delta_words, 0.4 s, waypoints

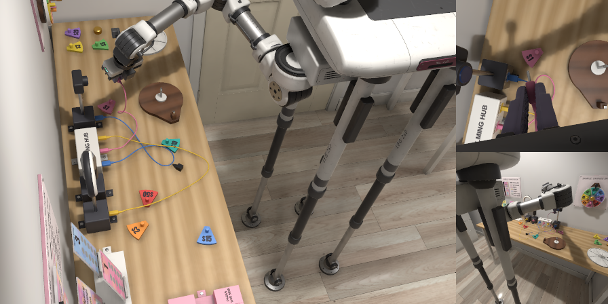R -212 1178 1151, -25 92 32, 78 -1 63, 11. Camera 1408, 9 79 60, 99 -11 0

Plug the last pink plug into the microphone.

R right 24 down 6 near 147 ccw 24 close 11
